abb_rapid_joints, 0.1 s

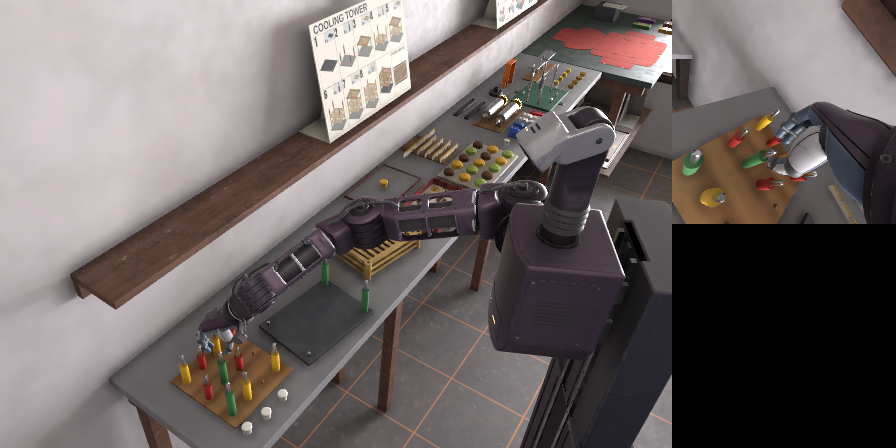R joints 77 8 -97 54 49 -58 70, 662 -9 119, 0 0 -100, 99 -14 0, 28, tips 12 19 105, 20 59 106, 5 60 106, -8 33 55, -18 33 50. Torso joints 746. Base. Camera 308 771 1090, 10 -78 -61, -99 -14 1
MoveAbsJ [77.1,7.6,-96.6,53.6,48.7,-58.0,70.1], vmax, fine, tool0;
g_MoveTo 27.9;
Set_thumb [12.2,18.8,104.7];
Set_index [20.0,59.2,105.7];
Set_middle [5.1,59.5,105.6];
Set_ring [-8.0,33.4,55.4];
Set_little [-18.1,33.2,50.5];
Set_torso [745.5];
Set_base [0.0,0.0,0.0];

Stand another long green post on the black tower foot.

MoveAbsJ [74.0,6.1,-96.9,49.7,47.0,-54.9,70.0], vmax, fine, tool0;
g_MoveTo 28.2;
Set_thumb [12.4,18.6,104.7];
Set_ring [-8.0,33.3,55.4];
Set_little [-18.0,33.2,50.6];
Set_base [-0.1,0.0,0.0];
